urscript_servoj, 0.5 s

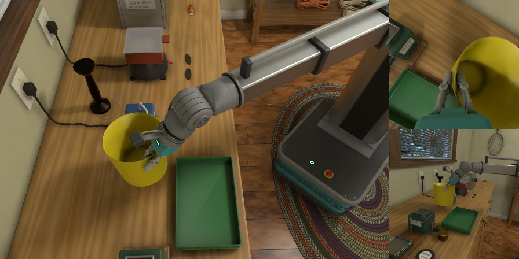R joints 16 202 203 -5 -52 -4, 1012 -299 175, 57 -24 -78, -22 -97 13, 8. Torso joints 704. Camera 1188 29 839, -41 -39 -83, -69 73 0
servoj([0.2872, 0.202, 0.203, -0.0899, -0.9020, -0.0738])
rq_move(227)
set_torso([0.704])

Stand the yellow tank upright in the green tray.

servoj([0.1662, 0.183, 0.185, -0.2238, -0.9148, -0.0383])
rq_move(255)
